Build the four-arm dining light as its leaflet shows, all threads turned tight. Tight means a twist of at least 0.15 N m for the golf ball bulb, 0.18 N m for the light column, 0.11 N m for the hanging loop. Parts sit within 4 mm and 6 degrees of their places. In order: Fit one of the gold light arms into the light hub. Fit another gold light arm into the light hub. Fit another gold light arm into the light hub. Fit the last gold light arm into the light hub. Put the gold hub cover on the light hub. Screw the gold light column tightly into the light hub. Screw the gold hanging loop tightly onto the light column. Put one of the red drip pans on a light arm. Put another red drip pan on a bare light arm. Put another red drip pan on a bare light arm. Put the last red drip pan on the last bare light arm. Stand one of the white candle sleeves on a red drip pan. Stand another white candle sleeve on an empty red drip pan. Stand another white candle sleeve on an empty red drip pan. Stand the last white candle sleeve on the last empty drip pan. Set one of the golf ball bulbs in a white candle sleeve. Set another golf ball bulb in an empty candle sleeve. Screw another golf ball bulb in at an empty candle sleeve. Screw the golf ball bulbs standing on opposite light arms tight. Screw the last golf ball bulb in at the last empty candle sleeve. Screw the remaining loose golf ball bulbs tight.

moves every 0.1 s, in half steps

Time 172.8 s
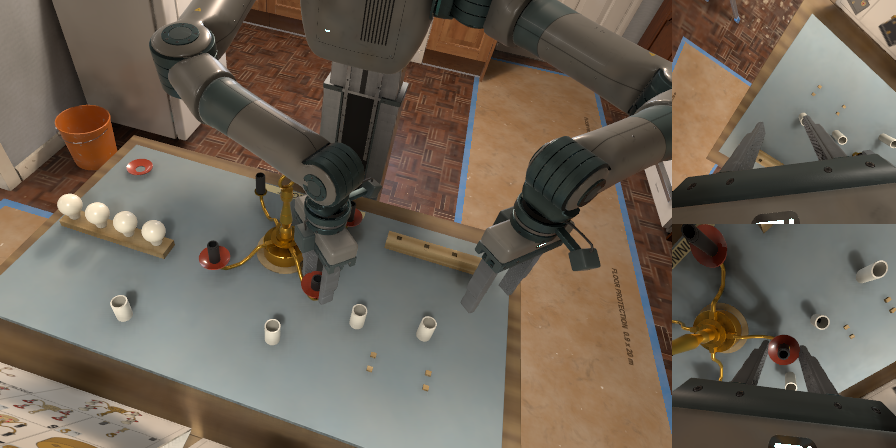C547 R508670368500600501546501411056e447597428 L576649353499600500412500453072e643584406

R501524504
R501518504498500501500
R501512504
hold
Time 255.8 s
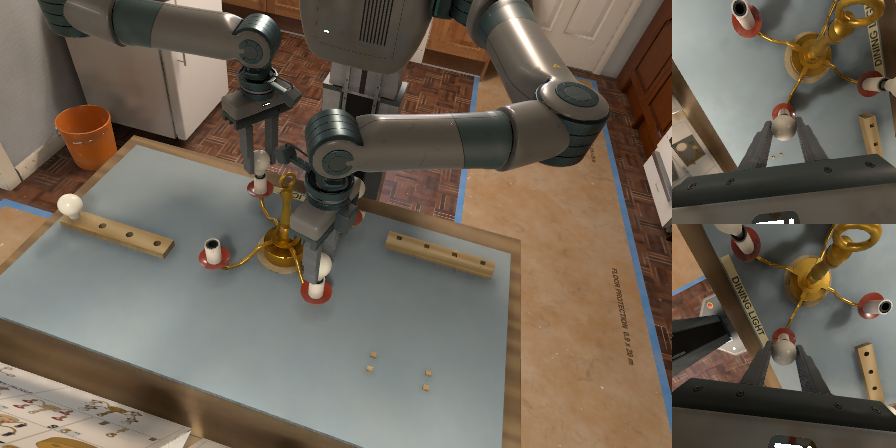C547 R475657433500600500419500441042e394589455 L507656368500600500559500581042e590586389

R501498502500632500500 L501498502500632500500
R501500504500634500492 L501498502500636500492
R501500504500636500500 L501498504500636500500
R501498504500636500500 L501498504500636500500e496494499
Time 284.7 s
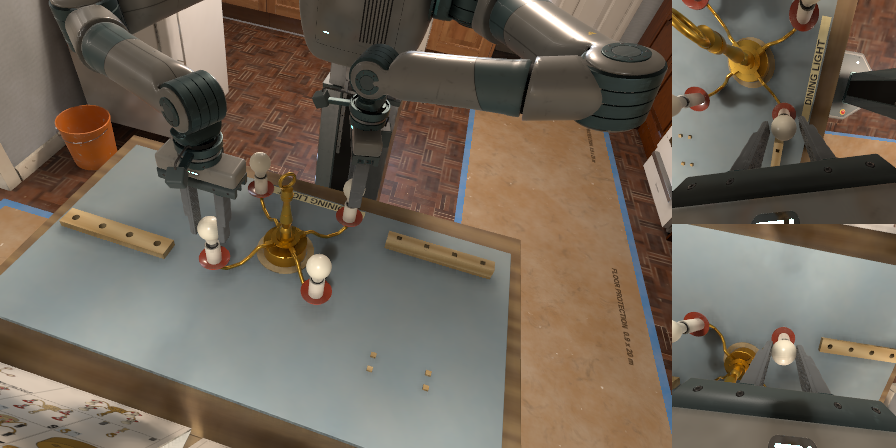C547 R459656384499600500407499537042e403593447 L524657416500600500499500600054e603571391

R501504504498630499500 L501498502500410500500
R501504504498632499500 L501500502500378500500
R503504503498634499500 L501500502500368500500e502502499
R503504503498634499500 L501500502500366500500
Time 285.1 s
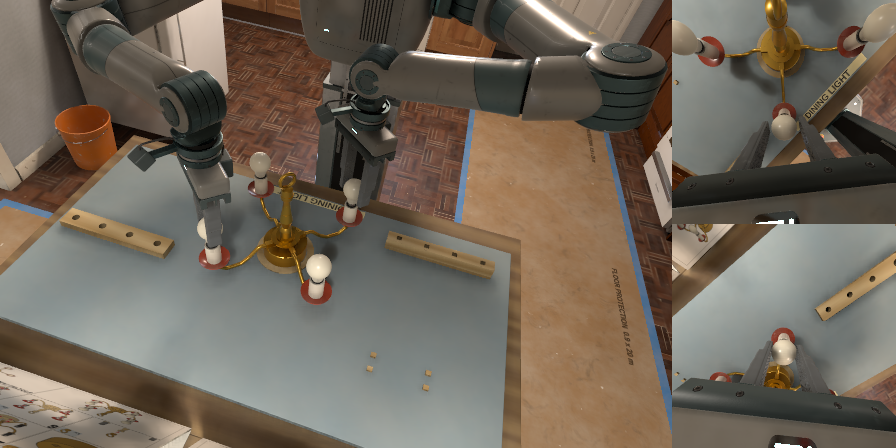C547 R458656384498600500462499592042e403594447 L524657416500600500440500580054e603571391

R503504503498634499500 L499498502500364500500
R503504503497632497500 L501498502500364500500e504502499
R502504501496632499500 L501498502501364502500
R502504501496634499500 L501498502501364502500
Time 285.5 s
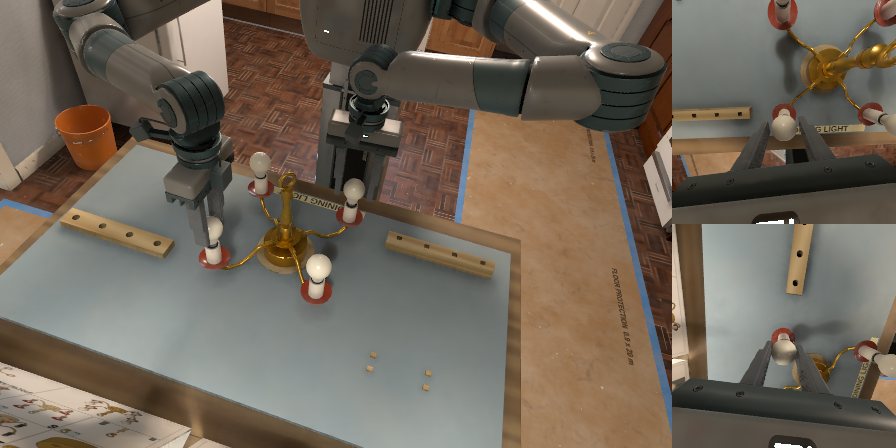C547 R458656384499600501540499591042e404596448 L524657416500600500400500509054e603571391

R502504501496634499500 L501498502500364500500e504504499
R502504501496634501500 L501498502500366500500
R501504502496632501500 L501498502500366500500
R501504502499632502500 L501498502500366500500e502502499
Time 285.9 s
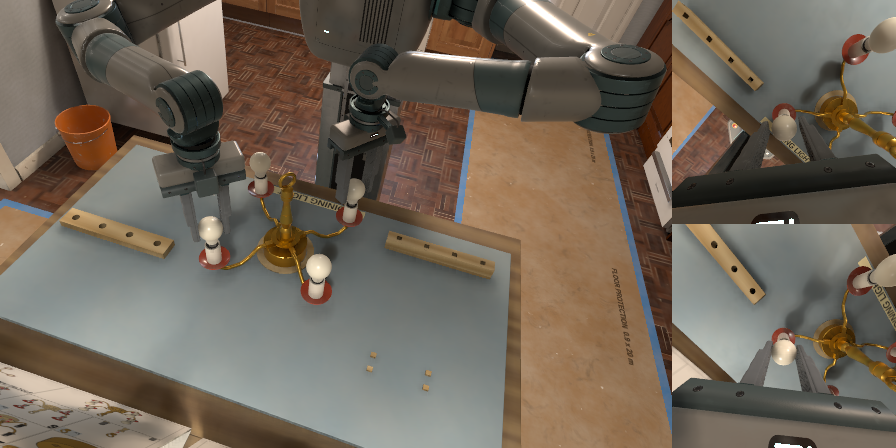C547 R459656384501600501590499543042e404599448 L524656416500600500420500440054e603572391

R501504502499634502500 L501500502500364500500
R501504502499634502500 L501500502500364500500
R499504502499634502500 L501500502500364500500e502506499
R499504502501634502500 L501498502500364500500
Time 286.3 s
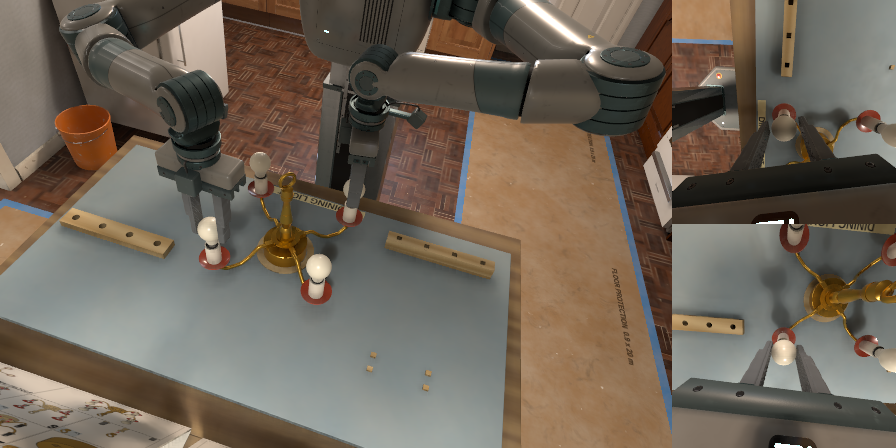C547 R459656384501600499589499455042e404602448 L524657416500600500501500400054e603573391

R499504502501634502500 L501498502500364500500
R499504504501634502500 L501498502498366501500e502502499
R499504504500632500500 L501498502498366501500
R499504504502632499500 L499498502500366500500
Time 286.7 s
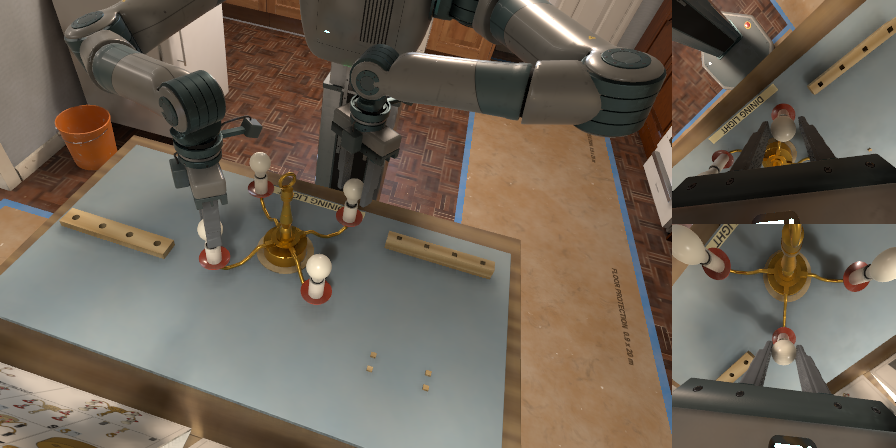C547 R459656384500600499538499408042e405605448 L524657416500600500567500426054e603573391

R499504504502626499500 L499498502500364500500e498504499
R499504504502588499500 L499498502500364500500
R499502504502546499500 L501498502500364500500e500502500
L501500504500364500500
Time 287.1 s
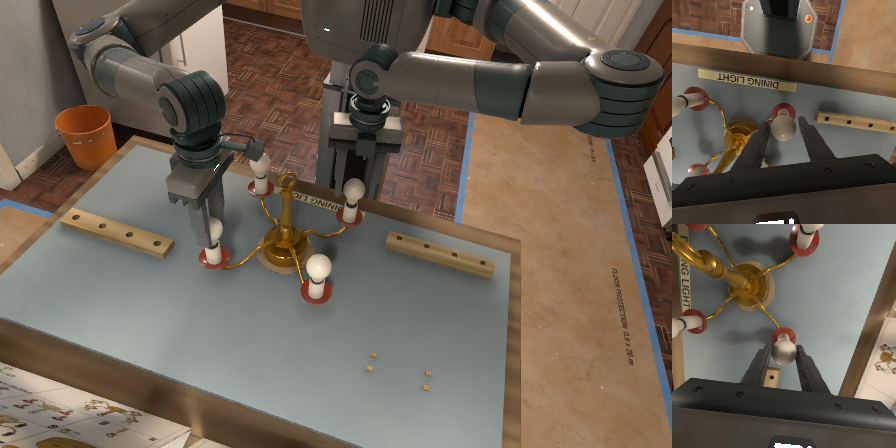C547 R459656384500600499472499404042e406607449 L524656416500600500599500510054e603574391

L501500502500372500500
L499498502500412500500e502500499
L499498502500456500500
hold
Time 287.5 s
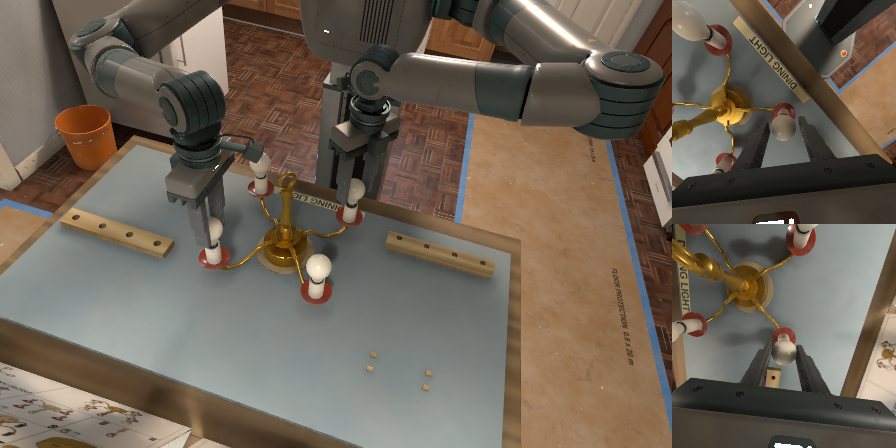C547 R459656384500600499470499405042e406608448 L524657416500600500578500563054e603574391

hold
hold
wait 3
L497498503
hold
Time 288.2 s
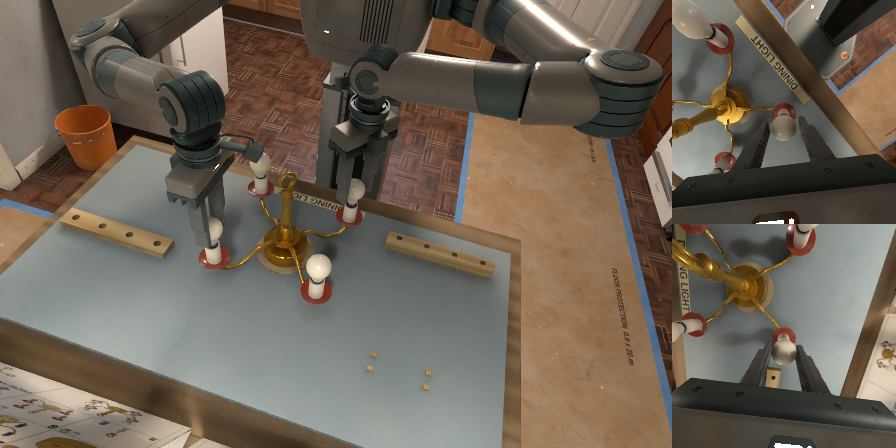C547 R459656384500600499470499405042e406608448 L524656417500600500576500564054e603574391

hold
hold
hold
R501498502500500500500
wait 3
R499500504500500500512 L501500502500546500481
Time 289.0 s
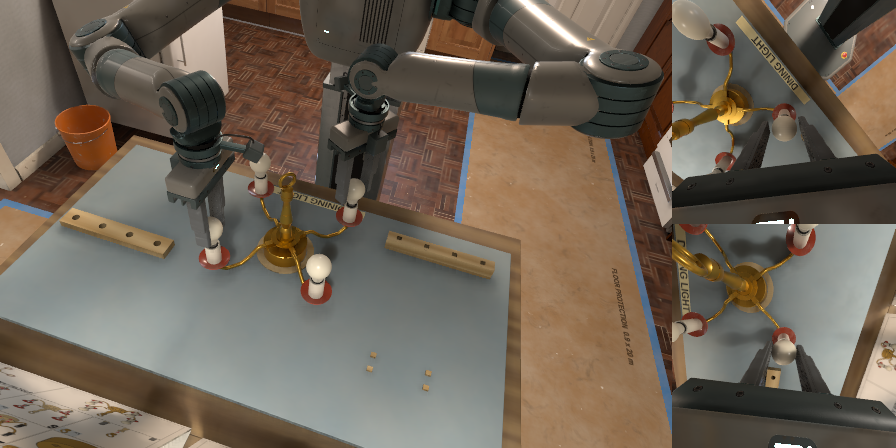C547 R459656384500600499470499405042e406608448 L524656417500600500577500563054e603574391

R499502504502492499500e496484499 L501500502500592500500
R499502504502454499500e491470498 L501500502500624500500
R499500502500412500500 L501498502500632500500
R501498502500380500500 L501498504498634501500e498496501
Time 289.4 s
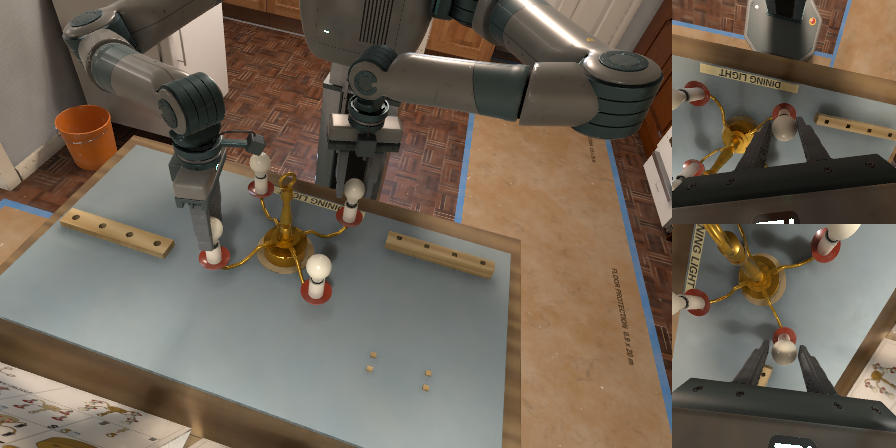C547 R459657384500600500503500400054e405604448 L524657416500600500600500496043e603574391

R501498502500370500500 L501498504498636501500
R499496502500366500500 L499498502500636500500
R499498502500366500500 L499498502500636500500e500498500
R499498502500366500500 L499498502500636500493
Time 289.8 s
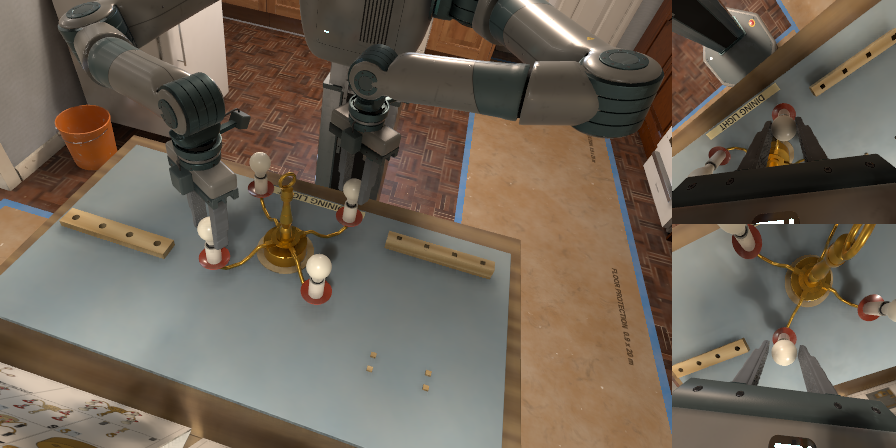C547 R459657384500600500575500434054e404601448 L524657417500600500564500423042e602573391

R501498502500366500500 L499498502500636500504
R499498502500366500500 L499498502500636500500e502496499
R501498504500364500500 L499500502500634500500
R501498504500364500500 L499500502500634500500
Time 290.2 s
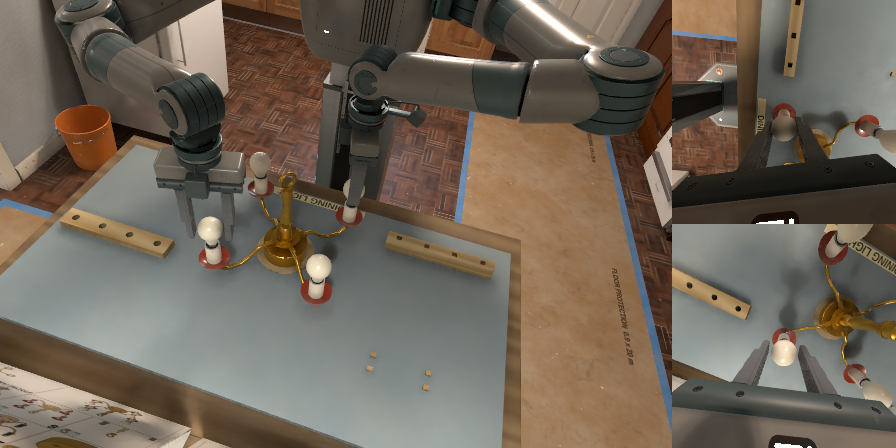C547 R459657384500600500599500511054e403598448 L524657417500600500486500401042e602572391

R501498502500366500500 L499500502500636500500e502496499
R499498502500366500500 L499500502500636500500
R499500502500366500500 L499500502500636500500
R501498502500366500500 L499498502500636500500e502498499
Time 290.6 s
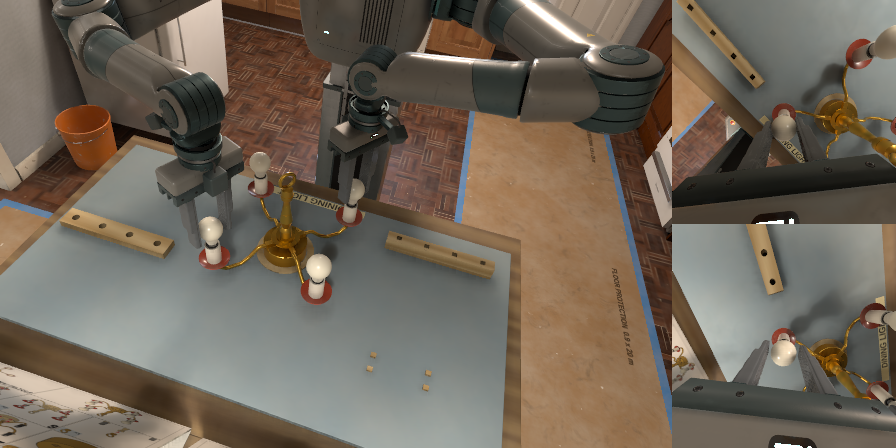C547 R459657384500600500559500581054e403596448 L524657417500600500417500444042e602572391

R501498502500366500500 L499498502500636500500
R501498502500366500500 L499500502500636500500
R499498502500366500500 L499500502500634500500e498500499
R501498502500366500500 L499498502500634500500
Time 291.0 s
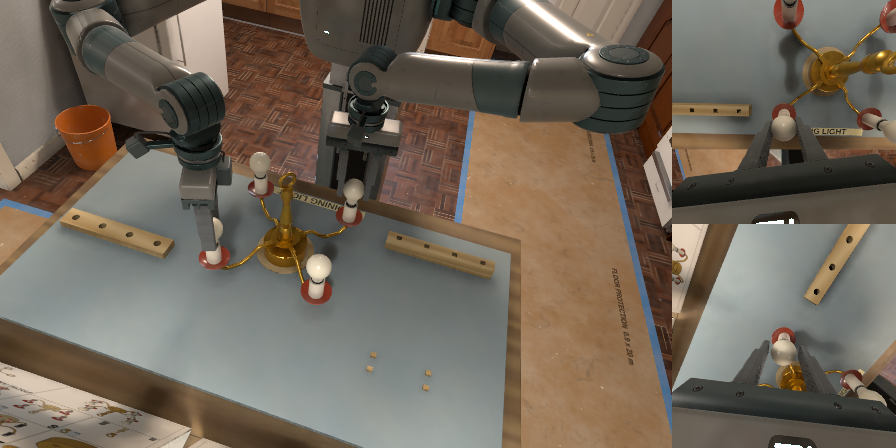C547 R459657384500600499481500598054e402594448 L524657417500600500403500523042e602572391

R501498502500366500500 L499498502500636500500
R499500504501364502500 L501498502500636500500e500500500
R499498502501364502500 L501500502500636500500
R499496502500366500500 L501500502500636500500e498496501
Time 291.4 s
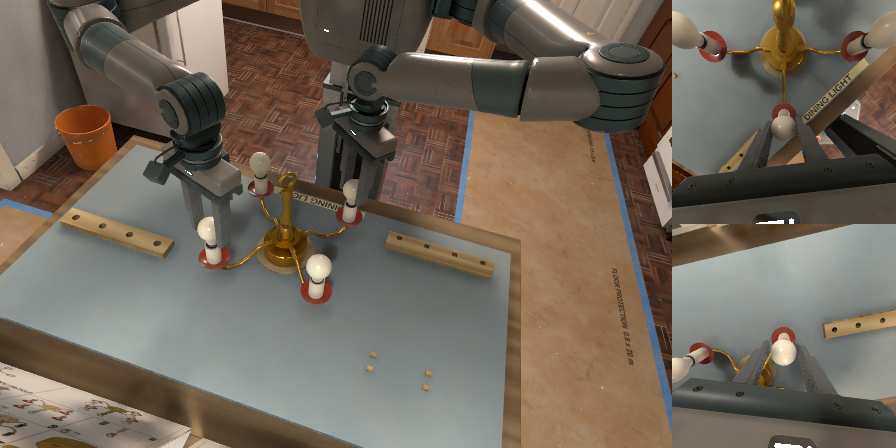C547 R459657384500600500414500552054e402592448 L524657417500600500452500588042e602571391

R501496502500366500500 L501500502498628501500
R501498502500366500500 L499498502500588500500
R501498502501374502500 L499498502500544500500
R501498502501412502500
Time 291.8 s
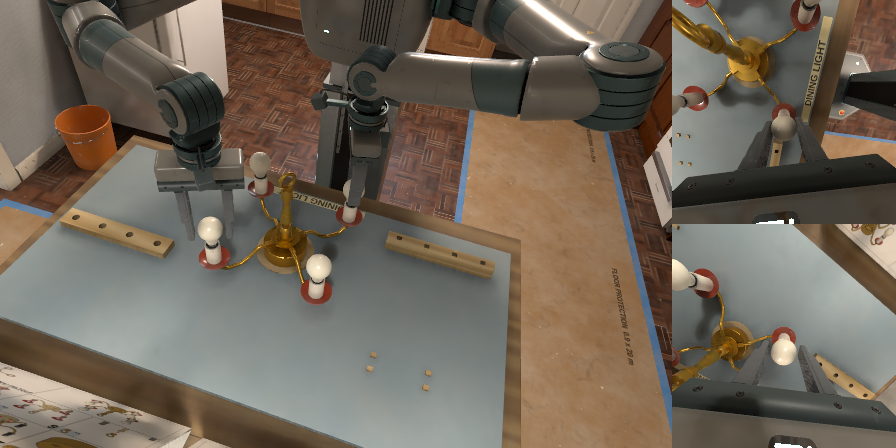C547 R459657384500600500401500484054e402591448 L524657417500600500498500600042e602571391

R501498504500454500500
R501498504500486500500
hold
hold
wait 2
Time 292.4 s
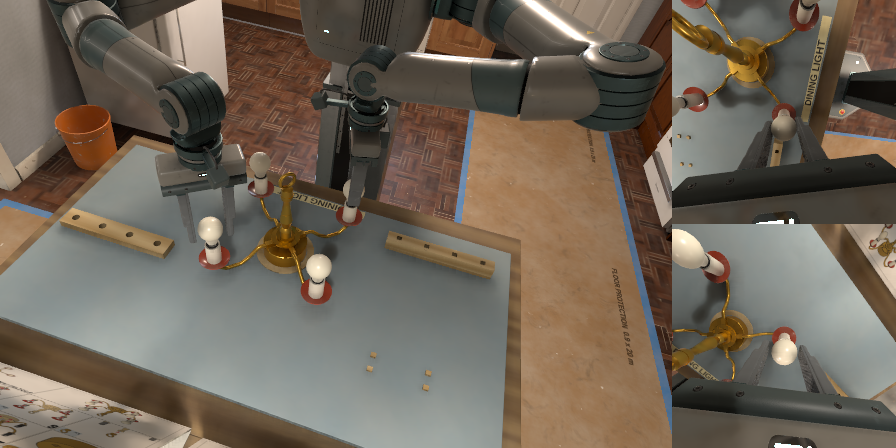C547 R459657384500600500406499465054e402591448 L524657417500600500499500600042e602571391

R499500502
hold
hold
R499498502500546500481 L501498502498502501512
R499498502500592500500 L501498502498494501500
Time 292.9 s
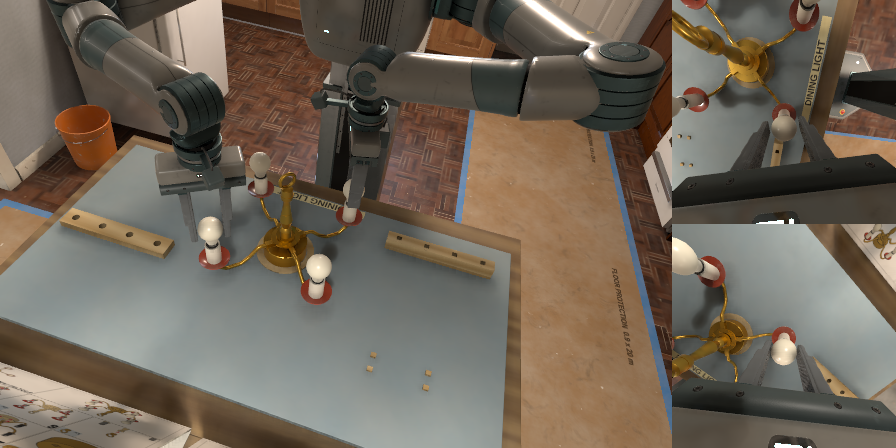C547 R459657384500600500402500478043e402591448 L524657417500600500500500600054e602571391

R499498502500624500500 L501498502500454500500
R499498502500632500500 L501500502501410502500e502502501
R499498502500634500500 L501500502501378502500
R499498502498636501492 L501498502500368500500
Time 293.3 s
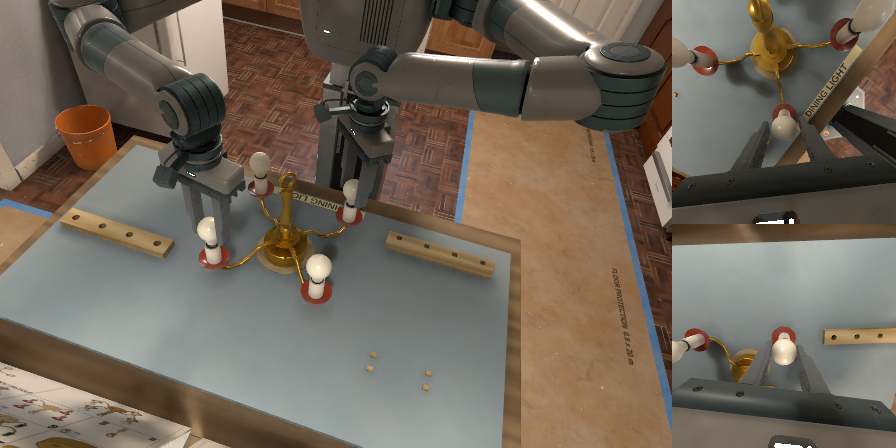C547 R459657384500600500417500555042e402592448 L524657416500600500448500586054e602571391

R499498502498636501500 L499498502500366500500e498504499
R498498501498634501500 L499498502500366500500
R498498501498634501500 L499498504500364500500
R498498501498634501500 L501500504500364500500e500508500
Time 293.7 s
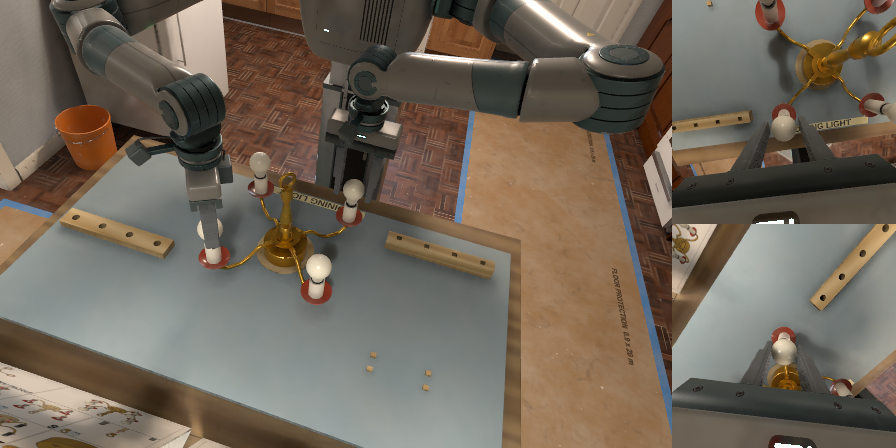C547 R459657384500600500474500597042e403594448 L524657417500600500405500530054e602572391

R496498501498634501500 L501498502500364500500
R496498501498634501500 L499498502500366500500e500502500
R499498502498636501500 L499498502501366502500
R499498502498636501500 L499498502500364500500e502502499
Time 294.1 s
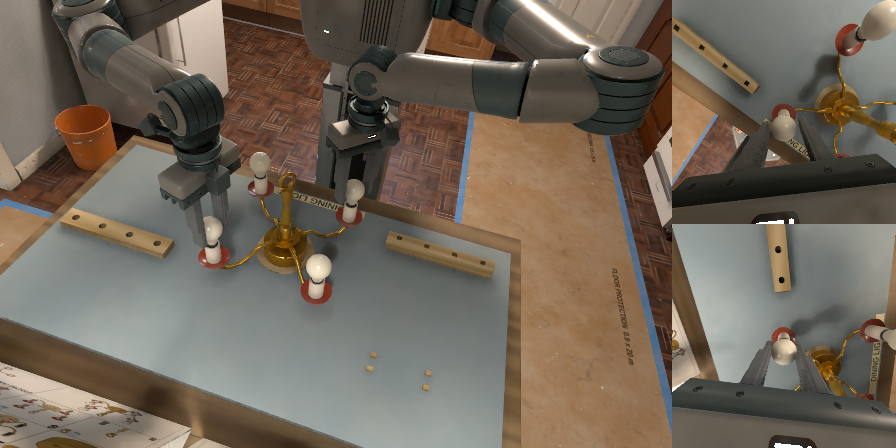C547 R459657384500600500562500578042e403596448 L524657417500600500419500441054e602572391

R499498502498634501500 L501498502500364500500
R499498502498634501500 L501498502500364500500
R499500502498634501500 L501498502500366500500e500506500
R499500502499636502500 L501500502500366500500
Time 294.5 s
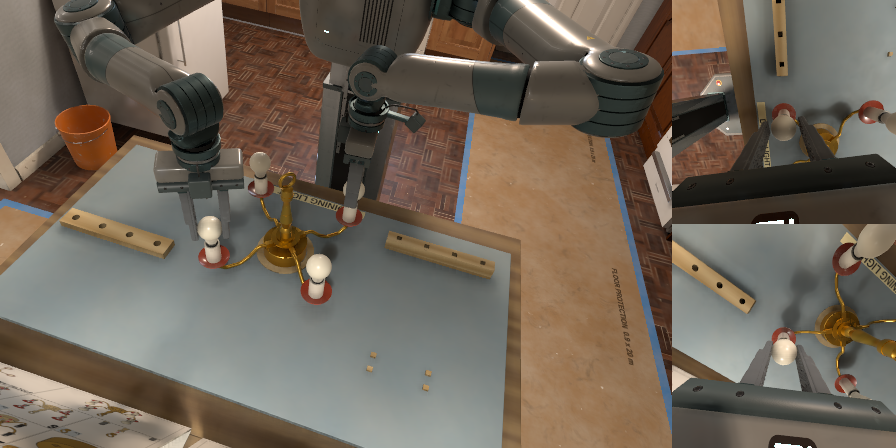C547 R458657384500600500600500507042e403599449 L524657416500600500490500401054e602573391

R499500502501634502500 L501498502498366501500e502500499
R501500502501634502500 L501500502498364501500
R501500502501634502500 L501498502500364500500
R501500502499636502500 L499498502500364500500e498504499
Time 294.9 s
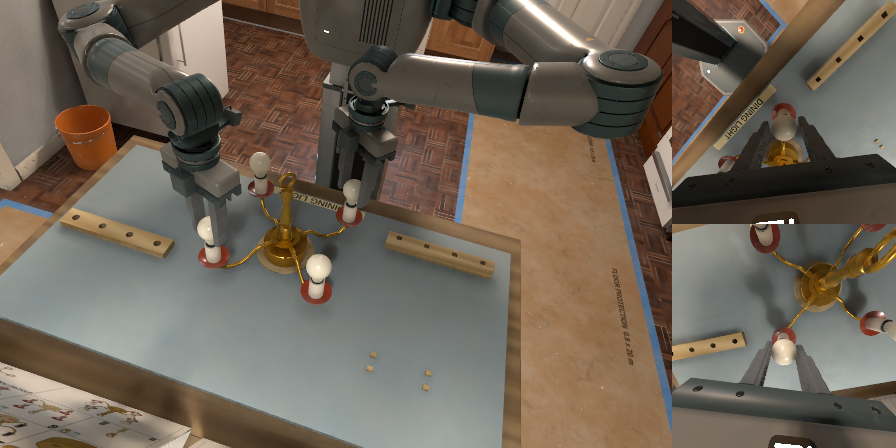C547 R458657384500600500573500432042e404601448 L524657416500600500567500425054e603574391

R501500502498636501500 L501498502500366500500
R501500502500634500500 L499498504500366500500
R501500502500634500500 L501500504500364500500e498504501
R501500502500626500500e507512496 L501498502500364500500
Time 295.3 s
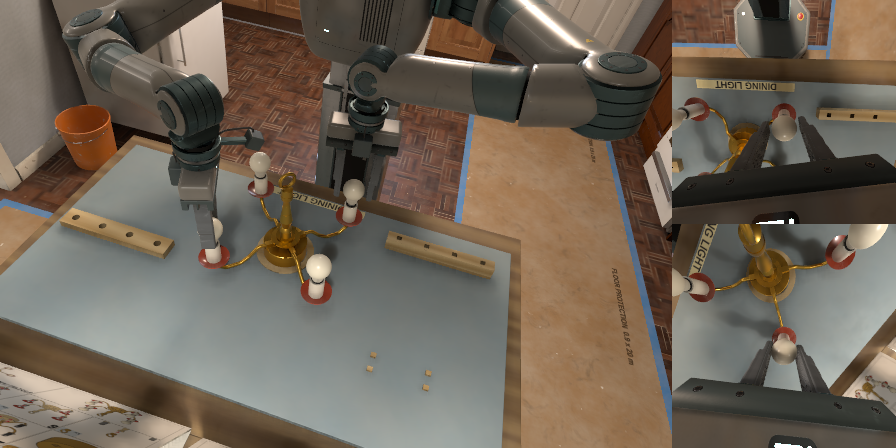C547 R458658384500600500499500400042e404604449 L524657417500600500600500499054e603574390

R502498501500588500500 L501498502500364500500
R502498501500546500500 L501498502500372500500
L501498502500412500500
L501498502500456500500
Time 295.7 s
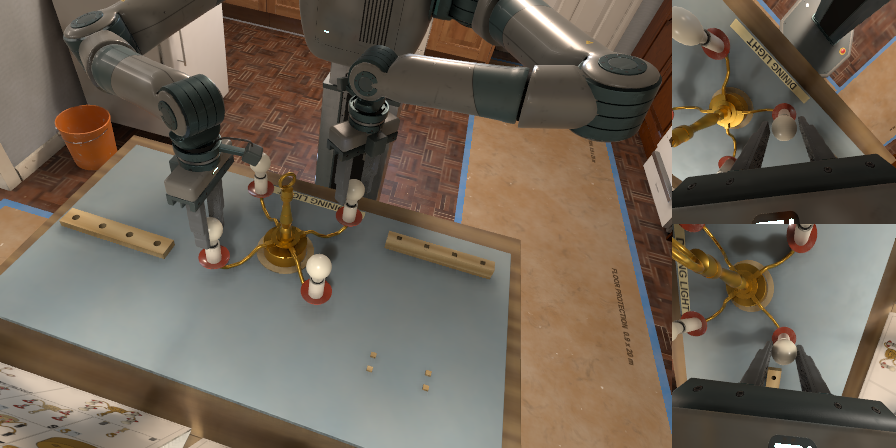C547 R458658384499600500470500405042e405605448 L524657417500600500578500562054e603575391

hold
hold
hold
R501498502500500500512 L501500502500546500481e500494500
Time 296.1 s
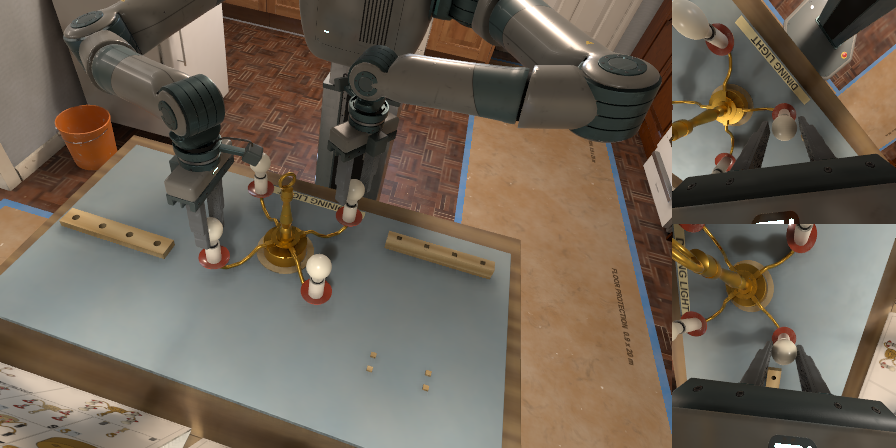C547 R458658384499600500470500405042e405605448 L524657417500600500577500563052e603575390

R501498502500492500500 L501500502498592501500
R501498502500454500500 L501500502498626501500
R501498502500410500500 L501500502498634501500e500498500
R501498502500380500500 L501500502500636500500
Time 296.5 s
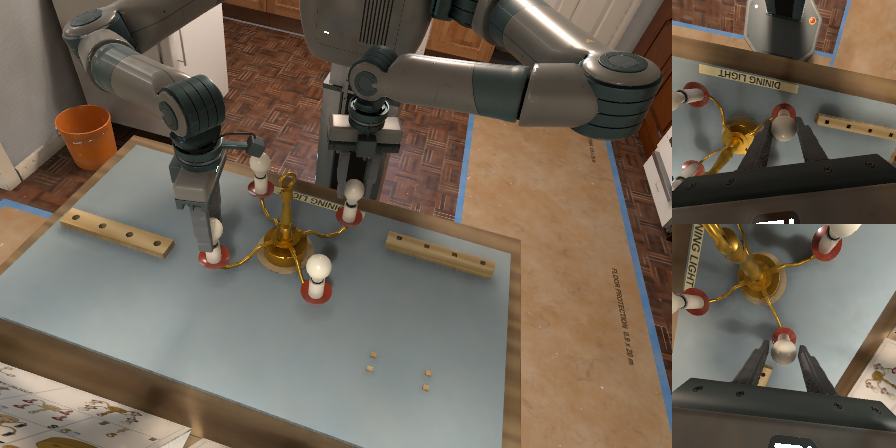C547 R458658384499600500504500400054e405604448 L524657417500600500600500495042e603574391

R501498502500368500500 L501500502500636500504
R499498504500366500500 L499500502500636500500e496498499
R499498502500366500500 L499500502500634500500
R499498502500366500500 L499500502500634500500
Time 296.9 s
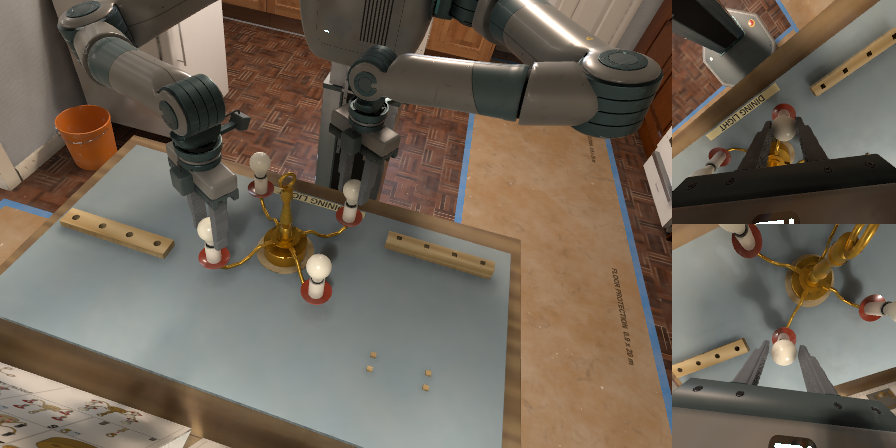C547 R458658384500600500568500427054e404601448 L524657417500600500571500430042e602573390

R499498502500364500500 L499500502500634500500e502496499
R501498502500364500500 L501500502500636500500
R501498502500366500500 L499500502500636500500
R501498502500366500500 L499500502500636500500e502498499
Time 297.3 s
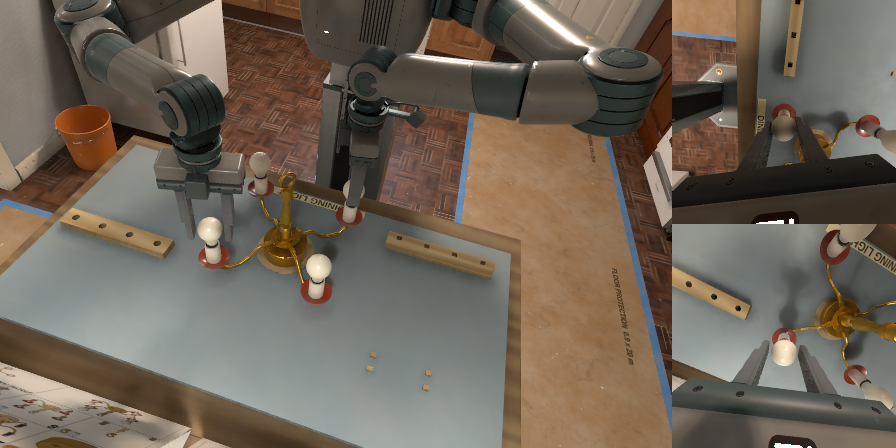C547 R458658384500600500599500512054e403598448 L524657417500600500486500401042e602573391

R501496502500366500500 L499500502500636500500
R501498504500364500500 L499500502500636500500
R501498502500364500500 L499500502500636500500e498500499
R499498502501366502500 L499500502500634500500
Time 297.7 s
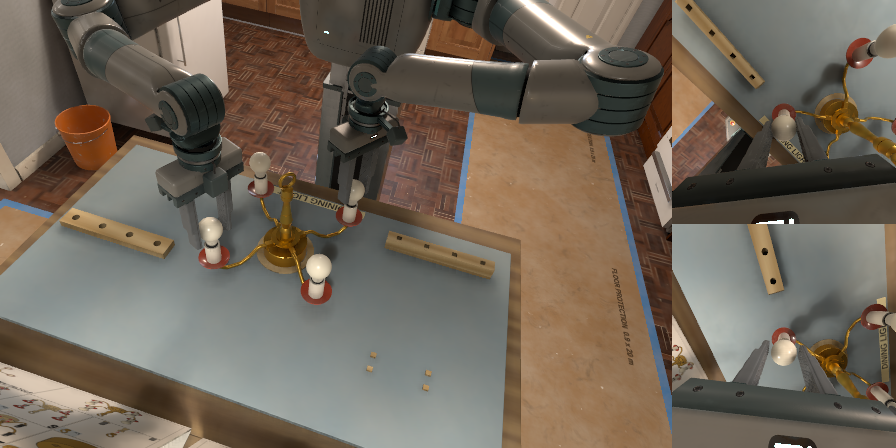C547 R459658384500600499558500581054e402596448 L524657417500600500417500444042e602573391

R499498502501366502500 L499500502500634500500
R501500502500366500500 L501500502500636500500e498498501
R501498502502366499500 L501500502500636500500
R499498502502366499500 L501500502500636500500
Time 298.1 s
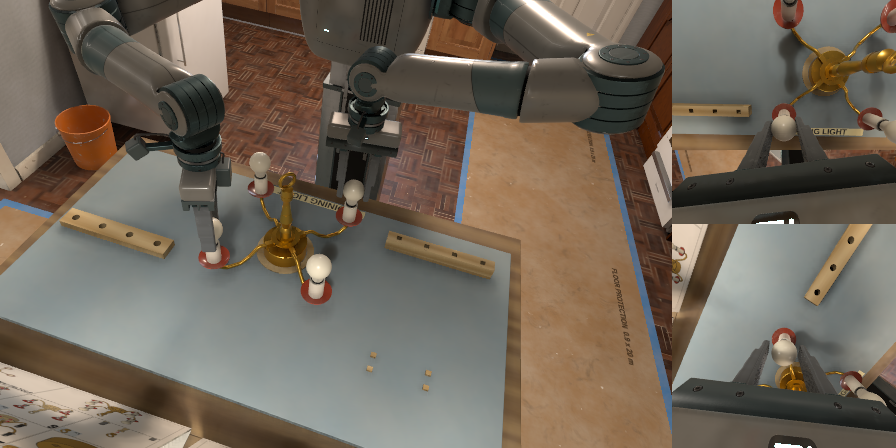C547 R458658384500600500480500598054e402594448 L524658417500600500403500524042e602572391

R501498504500364500500 L501500502500636500500e498500501
R501498502500364500500 L501500502500636500500
R501498502500366500500 L499500502500634500500
R501498502500366500500 L499500502500634500500e500494500
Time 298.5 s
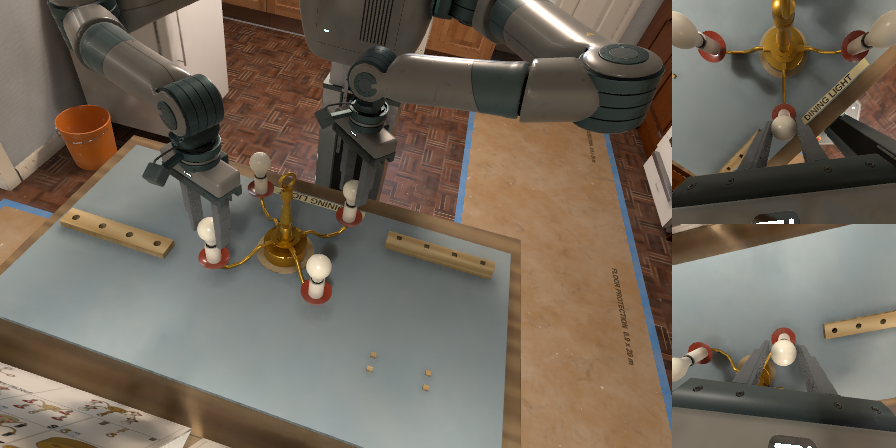C547 R458658384500600500414500551054e402592448 L524658417500600500452500588042e602572391

R501498502500366500500 L501500502500628500500
R501498502500364500500 L501500502500590500500
R499496502501372502500 L501498502500546500500
R501498502501412502500
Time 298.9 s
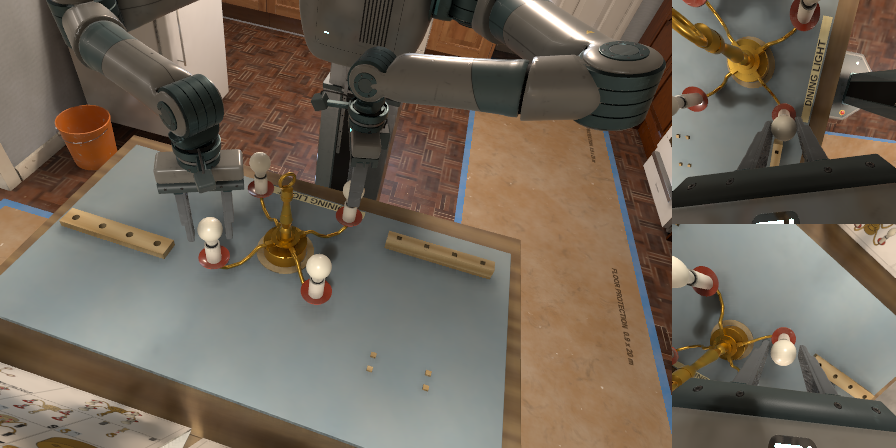C547 R458658384500600500402500482054e402591448 L524658417500600500499500600042e602571391

R501498502500456500500
R501498504500486500500
hold
hold
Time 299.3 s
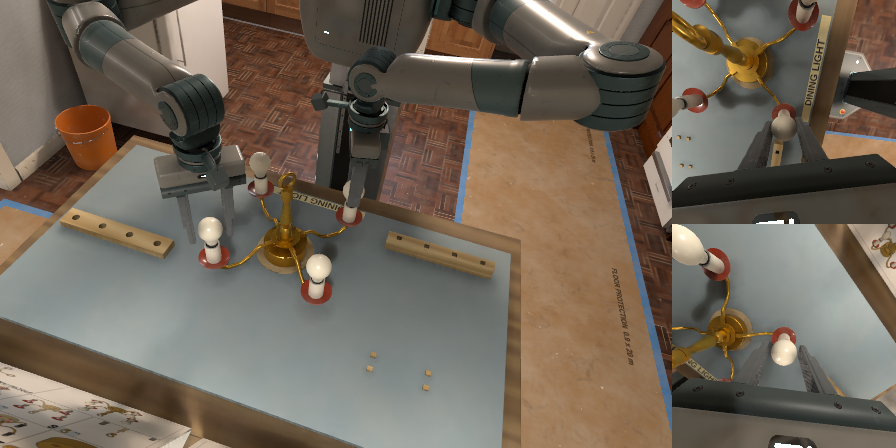C547 R458658384500600500407500463054e402591448 L524658417500600500500500600042e602571391

R501498502500546500481 L501498502500500500512
R501498502498594501500 L501498502500492500500
R501500502498626501500 L501498502500454500500
R501500502498634501500 L501500502500410500500
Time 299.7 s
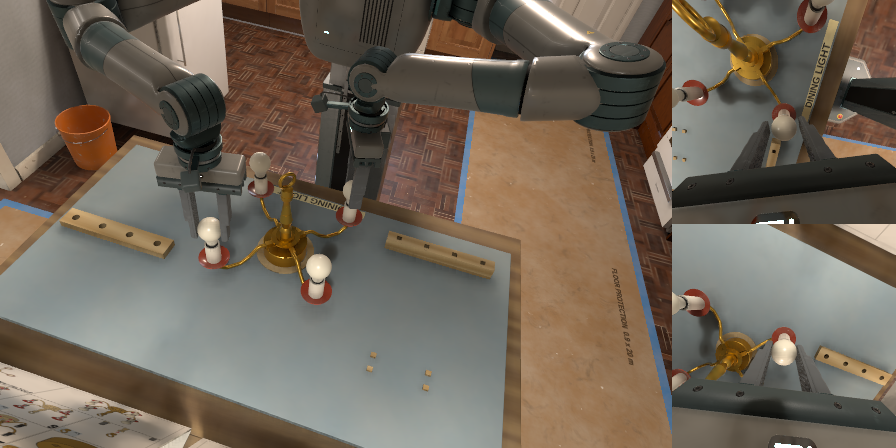C547 R458658384499600500401499516042e402592448 L524658417500600500485500599054e602571391

R501500502499634498500 L501500502500378500500e502502499
R501500502499634498492 L499500502500366500500
R501500502500634500500 L499498502500364500500
R501500502498636501500 L499498502500364500500
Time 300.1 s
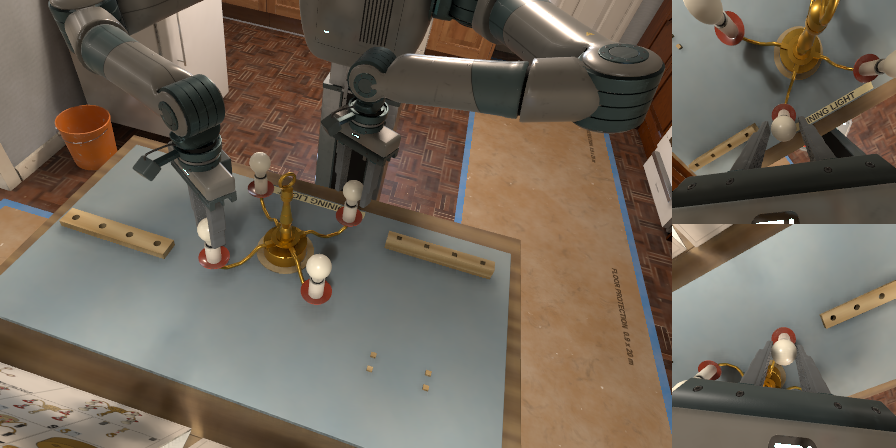C547 R458658384500600500445500584042e402593448 L524658417500600500418500557054e602571391

R501500502498636501500 L501498502500364500500e502504499
R501500502498636501500 L501500502500364500500
R499500502498634501500 L501498504500364500500
R499500502498634501500 L501498504500364500500e500504500
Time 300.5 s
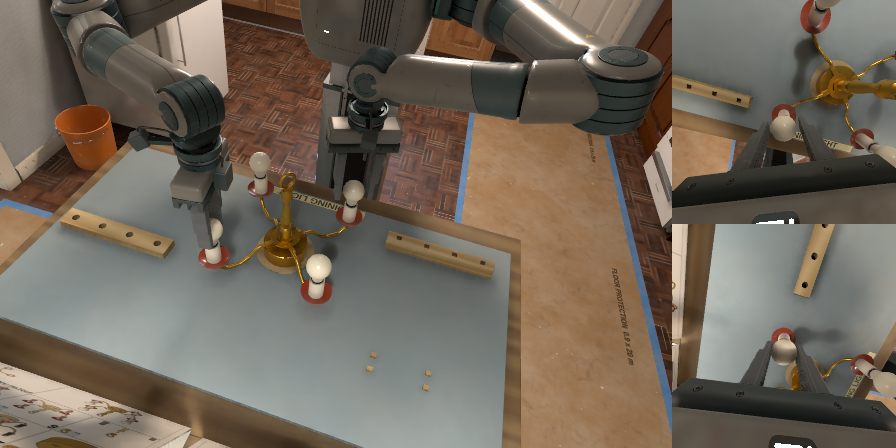C547 R458658384500600500525500597042e403595448 L524658417500600500403500477054e602572391

R501500502498636501500 L501498502500364500500
R501500502498636501500 L501498502500364500500
R501500502498636501500 L499500502500364500500e502504499
R501500502498634501500 L501498502498364501500
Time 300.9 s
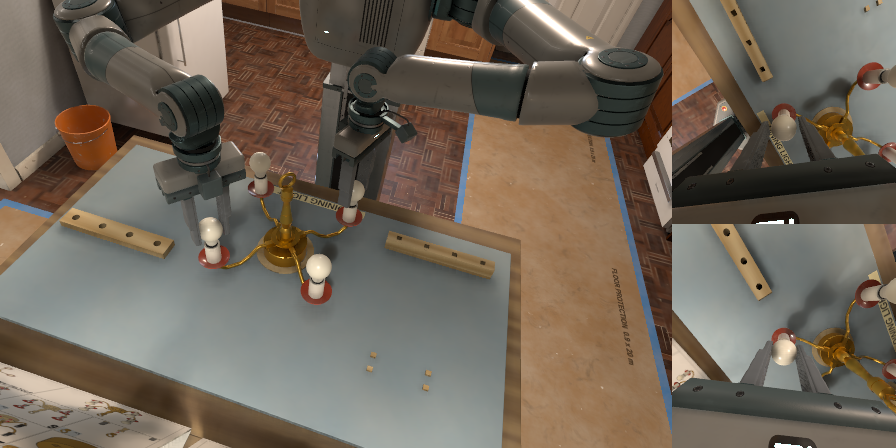C547 R458658384500600500583500556042e403597448 L524658417500600500443500418054e602573391

R501500502498634501500 L501498502498364501500
R501500502498634501500 L501498502500372500500
R501500502498636501500e506508498 L501500502500412500500
R501500502499636502500 L501498502500456500500
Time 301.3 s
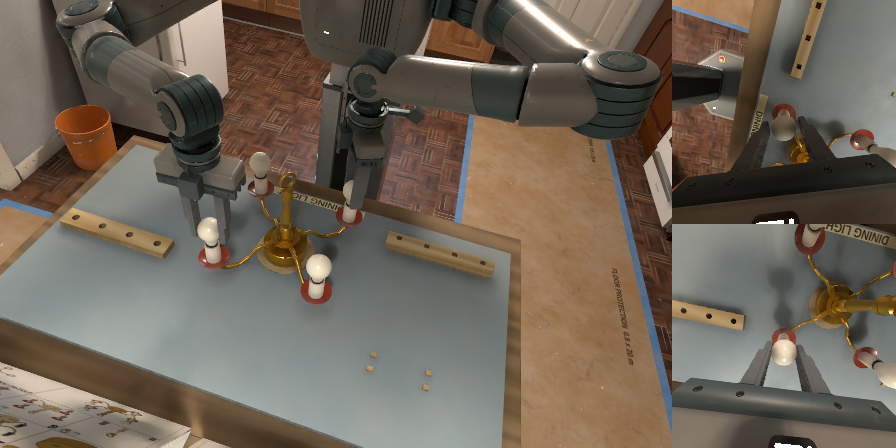C547 R458658384500600500594500466042e403600449 L524658416500600500517500402054e602574391

R501500502501636502500
R501500502500634500500
R501500502500634500500
R501500502500634500500
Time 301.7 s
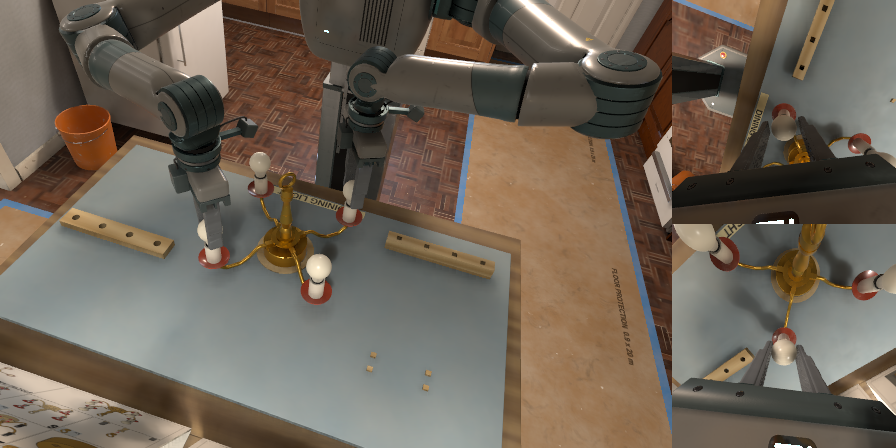C547 R458658384500600500539500408042e404602449 L524658417500600500520500402054e602574390

R501500502500636500500
R501500502500628500500
R501500502500590500500
hold
